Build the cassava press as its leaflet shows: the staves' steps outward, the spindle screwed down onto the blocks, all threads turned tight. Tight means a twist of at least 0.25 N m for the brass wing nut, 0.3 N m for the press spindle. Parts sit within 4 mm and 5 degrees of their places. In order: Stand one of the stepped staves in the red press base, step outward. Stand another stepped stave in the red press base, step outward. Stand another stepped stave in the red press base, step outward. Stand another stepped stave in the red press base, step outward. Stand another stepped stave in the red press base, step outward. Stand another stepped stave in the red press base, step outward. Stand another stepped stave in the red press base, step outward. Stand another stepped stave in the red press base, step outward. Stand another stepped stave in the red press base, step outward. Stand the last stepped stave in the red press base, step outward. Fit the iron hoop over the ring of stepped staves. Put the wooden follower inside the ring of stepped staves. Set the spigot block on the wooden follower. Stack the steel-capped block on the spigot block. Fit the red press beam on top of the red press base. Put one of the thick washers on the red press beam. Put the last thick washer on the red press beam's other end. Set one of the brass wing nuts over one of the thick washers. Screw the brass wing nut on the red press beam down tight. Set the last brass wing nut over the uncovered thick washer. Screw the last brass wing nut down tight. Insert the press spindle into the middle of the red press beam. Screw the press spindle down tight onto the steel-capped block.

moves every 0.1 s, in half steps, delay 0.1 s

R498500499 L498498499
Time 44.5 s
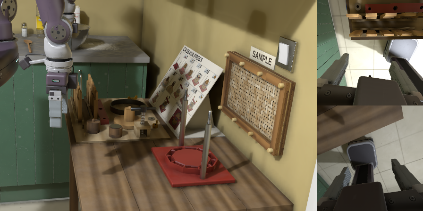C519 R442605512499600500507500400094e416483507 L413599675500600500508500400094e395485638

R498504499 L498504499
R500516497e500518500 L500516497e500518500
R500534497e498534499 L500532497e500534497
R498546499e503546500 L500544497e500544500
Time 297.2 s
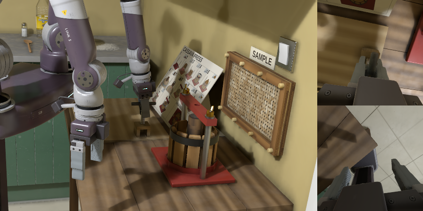C519 R466624482499600500474500403094e437503486 L497634612515599505528500404023e467512600

L503426492500504500500
L517430471499518502500
L536432447499532502500
L552432429500542500500
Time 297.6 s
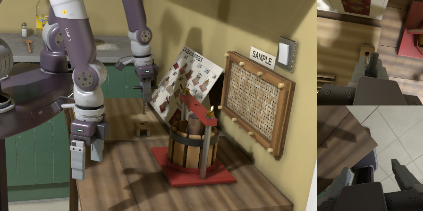C519 R466624482499600500474500403094e437503486 L499618610515599503522500402023e462499596

L559432416500546500500
L561430411498544499500
L559430409497538500500
L558432411497532500500
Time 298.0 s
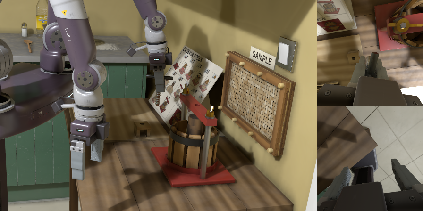C519 R466624482499600500474500403094e437503486 L511604592515599500490501401023e458493586

L560434412498528499500
L562442416498524499500
L563456420498520499500
L566474427498516499500
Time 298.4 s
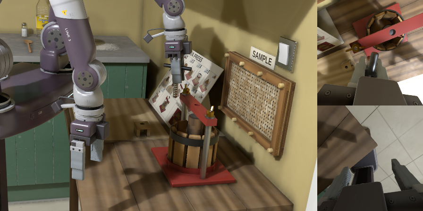C519 R466624482499600500474500403094e437503486 L524590573514599496469501405023e460492580

L561486436498512499500
L545494454497508498500
L529496472497506498500
L513496487
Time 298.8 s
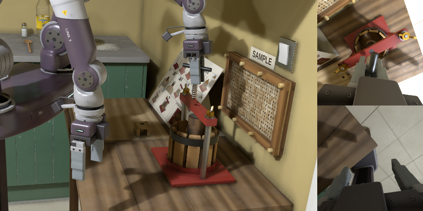C519 R466624482499600500474500403094e437503486 L537587559514599494460500408023e469497574

hold
L498496499
hold
hold
L500500500
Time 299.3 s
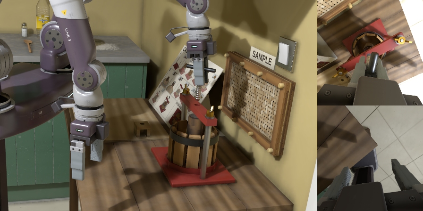C519 R466624482499600500474500403094e437503486 L539587557514599493459500409023e470498574

L498504499
L497506500500498500500
L497506500
L497506500
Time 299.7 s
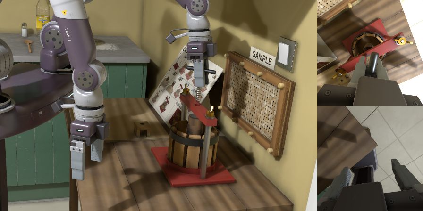C519 R466624482499600500474500403094e437503486 L539589557514599493459500409023e471498573

L497508500
L497508500
L497506500
L497506500
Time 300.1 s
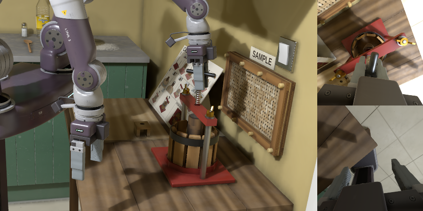C519 R466624482499600500474500403094e437503486 L539591557514599493460500409023e472499573

L497506500
L497496500
hold
hold
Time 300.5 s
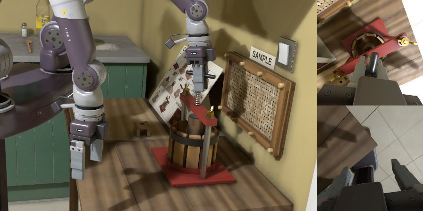C519 R466624482499600500474500403094e437503486 L539592557514599493460499409023e472499573

hold
hold
hold
L495496496500548500500
L495498494500594500500
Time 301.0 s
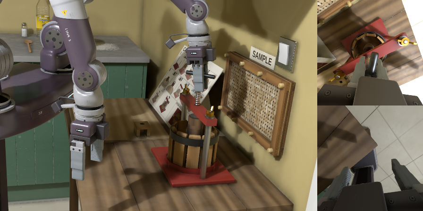C519 R466624482499600500474500403094e437503486 L539592557513599493455499411023e472499573

L494498495500606500500
L492498497500600500540
L494498498500562500540
L497498500500520500540
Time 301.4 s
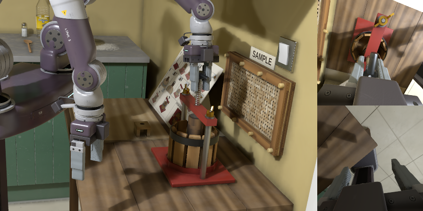C519 R466624482499600500474500403094e437503486 L538592556505599485406500466044e475501575

L497500500500502500525
hold
hold
L496500495503500500500
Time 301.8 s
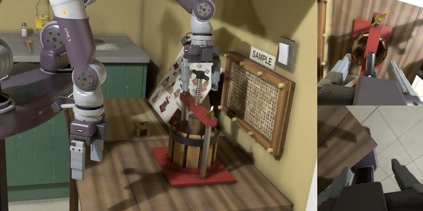C519 R466624482499600500474500403094e437503486 L538592556504599485405499469084e475501575

L487504465513494490500
L471506435522486481500
L455502438514484485500
L442498461504486495500
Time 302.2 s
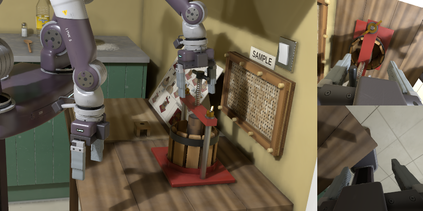C519 R466624482499600500474500404094e437503486 L534594547513599496408511463085e471499569

L437498500498488499500
L439500534497488500500
L457498560498486503500
L483498572499486502500
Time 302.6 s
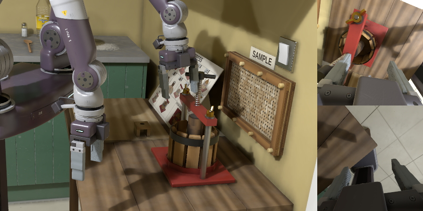C519 R466624482499600500474500403094e437503486 L522594549515599496412512455084e461495570

L518498562497486500500
L547500541499486502500
L566498505499486502500
L572498472498486499500
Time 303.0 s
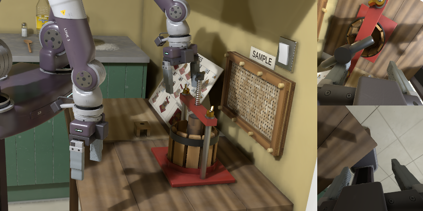C519 R466624482499600500474500403094e437503486 L527593560514599496417510445084e463495574

L556498442498486499500
L533498424498486499500
L496498426498488499500
L465496443498488499500
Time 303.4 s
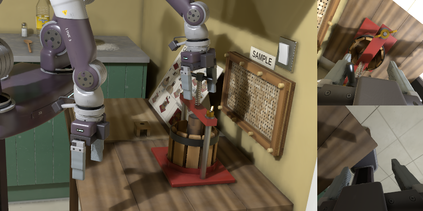C519 R466624482499600500474500403094e437503486 L538594547514599497423509436084e472500569

L441496475497488500500
L430498507497488500500
L438498538497486500500
L457498563497486500500
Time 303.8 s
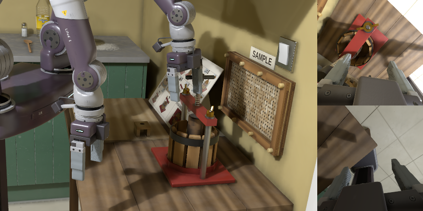C519 R466624482499600500474500403094e437503486 L526594544515599497430508429084e465497567

L492498567497486500500
L526500555499486502500
L558500529499486502500
L576498500499486502500
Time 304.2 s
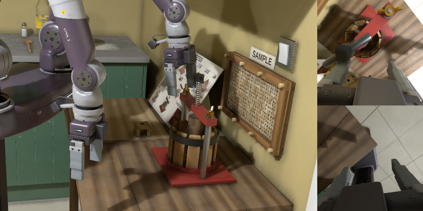C519 R466624482499600500474500403094e437503486 L527593556515599496438506422084e463495573

L573498467500486500500
L559498442498486499500
L525498431498488499500
L490498434498488499500
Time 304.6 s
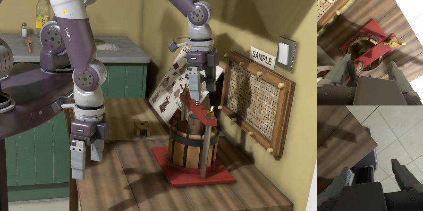C519 R466624482499600500474500403094e437503486 L541593548514599497447505415085e474502569

L457496454497488498500
L432496481496488499500
L426498514497488500500
L437498543499486502500
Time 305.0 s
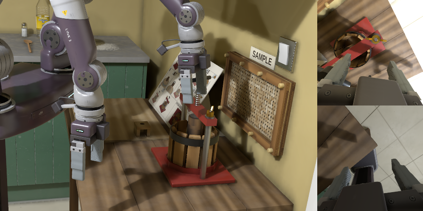C519 R466624482499600500474500403094e437503486 L531593540515599496455503411084e469500565

L467498560499486502500
L501500564497486500500
L540500550499486502500
L569498528499486502500
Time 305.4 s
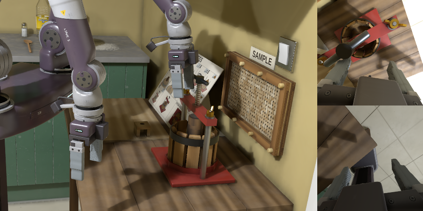C519 R466624482499600500474500403094e437503486 L527593552515599496464502407084e464496571

L581498496499486502500
L577498468498486499500
L550498445498488499500
L517498435498488499500
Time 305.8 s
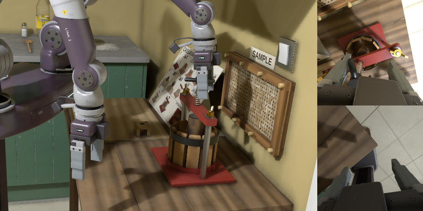C519 R466624482499600500474500403094e437503486 L544593549514599497475500403084e475502569

L478496443497488498500
L446496459497488498500
L427496487498486499500
L422498516497486500500
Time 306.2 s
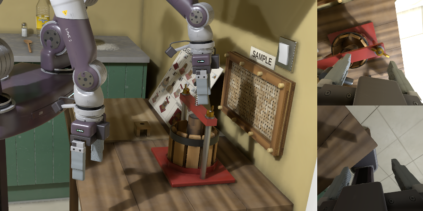C519 R466624482499600500474500403094e437503486 L538593539515599496484499401084e474503564

L444498543497486500500
L478498561499486502500
L519500560498486503500
L552500550499486502500
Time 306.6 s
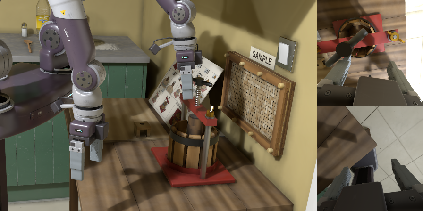C519 R466624482499600500474500403094e437503486 L529593548515599496495497400084e466497569

L573498526499488502500
L582498497498488499500
L569498469498486499500
L543498447498486499500
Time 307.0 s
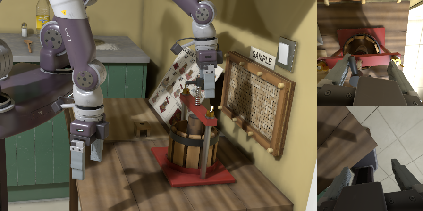C519 R466624482499600500474500403094e437503486 L545593552514599496506495400084e476503570

L503498440498488499500
L466496442498488499500
L438496463497488498500
L423496489498488499500
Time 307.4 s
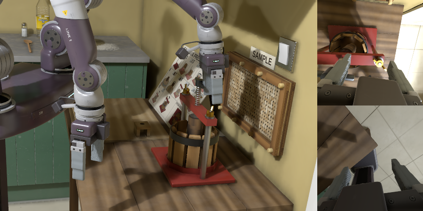C519 R466624482499600500474500403094e437503486 L544593540515599497516494401084e478506564

L430498519497486500500
L455498546496486502500
L493498562498486503500
L527502566499486502500
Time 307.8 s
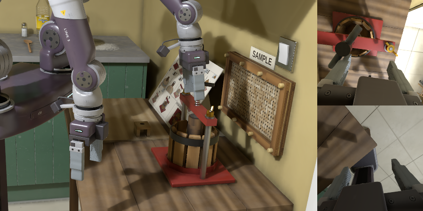C519 R466624482499600500474500403094e437503486 L533592545515599496525492404084e468499567

L560504553499486502500
L572500535499488502500
L536504522501492508500
L485508516503498515500
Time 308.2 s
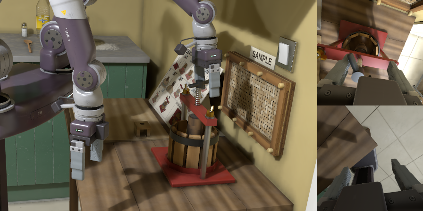C519 R466624482499600500474500403094e437503486 L544593555513599496535492407084e476503571

L460510512505500516500
L459508511505500516500
L474504508
L492502504502500504500
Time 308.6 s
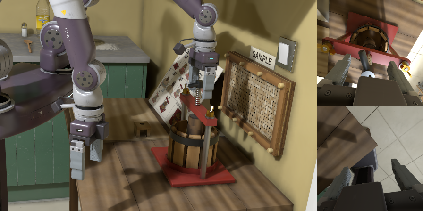C519 R466624482499600500474500403094e437503486 L538595558500600500536499407084e478504571

hold
L498498499
L498498499500500500460
L497498500500500500460
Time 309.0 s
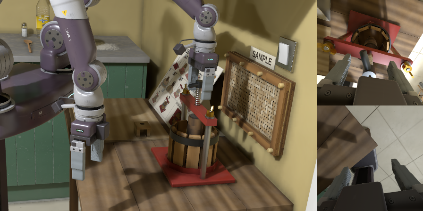C519 R466624482499600500474500403094e437503486 L537596558499600500536501407082e478504571

L497498500500500500460
L497498500498500499460
L498498499498500499473
hold
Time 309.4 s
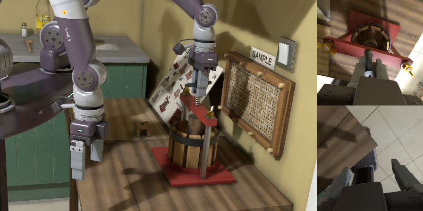C519 R466624482499600500474500403094e437503486 L537596558499600500536500407023e478504571

L498498499500508500500
L498498499500542500500
L498498499500578500500
L498498499500594500500
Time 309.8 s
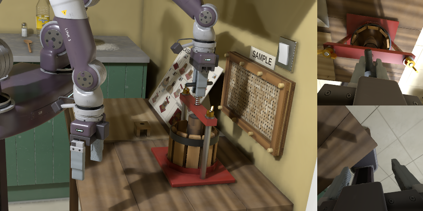C519 R466624482499600500474500403094e437503486 L537596558499600500514500401023e478504571

L498498499500594500500
L500496500500574500500
L500496500500554500500
L498496499500548500500
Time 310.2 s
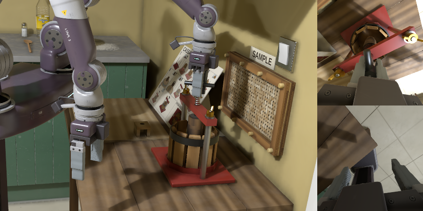C519 R466624482499600500474500403094e437503486 L537596558499600500454500411024e478504571

L498496499500546500500
L498496499500534500500
L498496499500524500500
L497498500500500500500
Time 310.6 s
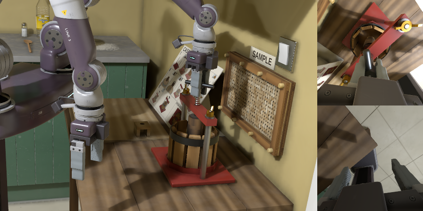C519 R466624482499600500474500403094e437503486 L537596558499600500433499426024e478504571

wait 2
L498498499
hold
L498498499500500500532
hold
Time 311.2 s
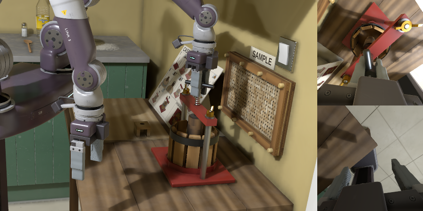C519 R466624482499600500474500403094e437503486 L537596558499600500434499425024e478504571

hold
hold
hold
L489498504500498500500
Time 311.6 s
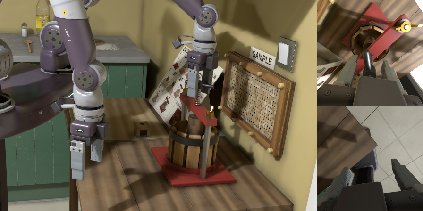C519 R466624482499600500474500403094e437503486 L537596558499600500434499425056e478504571

L477498510500492500500
L461496518500486500500
L445494526500482500500
L431492528500478500500
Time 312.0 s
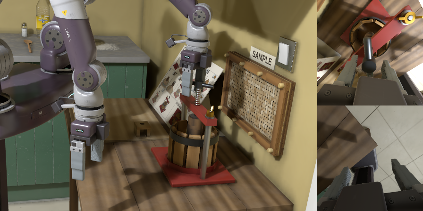C519 R466624482499600500474500403094e437503486 L531596561499600500440499420056e475502572

L424488527500476500500
L414482520502478501500
L405476513502482501500
L404474507500486503500
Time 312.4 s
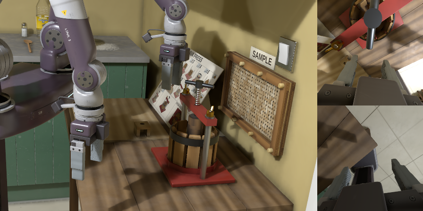C519 R466624482499600500474500403094e437503486 L514593566500600500454500411056e461494576

L411476505499488502500
L429480504499490502500
L452486504500492503500
L473492502
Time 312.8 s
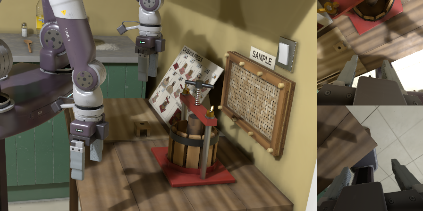C519 R466624482499600500474500403094e437503486 L497588568501600499462500407056e444488579

hold
hold
hold
hold
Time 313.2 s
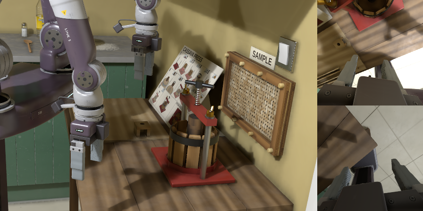C519 R466624482499600500474500403094e437503486 L495588568499600500463500407056e441488580

hold
hold
hold
hold
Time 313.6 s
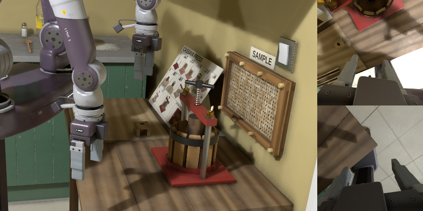C519 R466624482499600500474500403094e437503486 L495588568499600500463499407056e441488580

hold
hold
hold
hold
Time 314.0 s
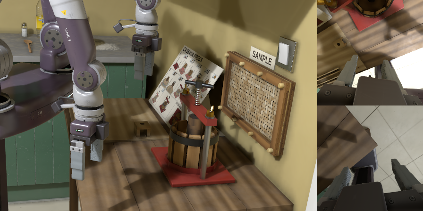C519 R466624482499600500474500403094e437503486 L495588568499600500463499407056e441488580

done
